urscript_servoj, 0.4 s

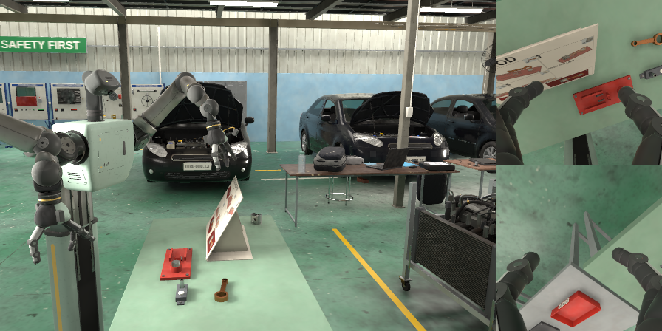R joints 24 122 -36 130 -64 17 45, 298 -502 225, 1 1 -100, 31 95 1, 81, tips 0 -54 145, 23 103 129, 0 44 145, -23 103 129. L joints 143 24 -125 104 -61 29 -100, 565 125 388, 26 -4 -97, 4 -100 5, 84, tips 0 54 145, 23 -102 130, 0 -48 147, -23 -102 130. Torso joints 796. Base. Camera 1170 -1341 684, -31 93 -19, 95 32 0
servoj([0.4247, 2.1310, -0.6202, 2.2604, -1.1257, 0.3047, 0.7889]) # right
rq_move(92) # right
set_thumb([0.000, -0.054, 0.145]) # right
set_index([0.023, 0.103, 0.129]) # right
set_middle([0.000, 0.044, 0.145]) # right
set_ring([-0.023, 0.103, 0.129]) # right
servoj([2.4928, 0.4190, -2.1889, 1.8127, -1.0729, 0.5141, -1.7465]) # left
rq_move(85) # left
set_thumb([0.000, 0.054, 0.145]) # left
set_index([0.023, -0.102, 0.130]) # left
set_middle([0.000, -0.048, 0.147]) # left
set_ring([-0.023, -0.102, 0.130]) # left
set_torso([0.796])
set_base([0.000, 0.000, 0.0000])

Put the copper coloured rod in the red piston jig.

servoj([0.3094, 1.8759, -0.6508, 2.3029, -1.1118, 0.0000, 1.1154]) # right
rq_move(152) # right
set_thumb([0.000, -0.041, 0.139]) # right
set_middle([0.000, 0.026, 0.131]) # right
servoj([2.4064, 0.6815, -2.2086, 1.7795, -1.1359, 0.3753, -1.9058]) # left
rq_move(139) # left
set_thumb([0.000, 0.046, 0.145]) # left
set_middle([0.000, -0.034, 0.145]) # left
set_torso([0.795])
set_base([0.000, 0.000, -0.0001])
